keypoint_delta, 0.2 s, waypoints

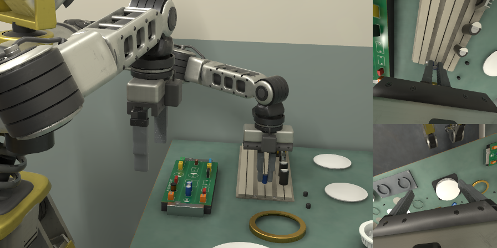R -48 341 850, 0 100 0, 20 0 98, 110. L 196 560 1234, 0 100 0, 100 0 -6, 12. Base. Camera 1411, 1 33 94, 100 -2 0

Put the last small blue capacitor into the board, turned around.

R500500500 L485477495489500505512500494 B500500500
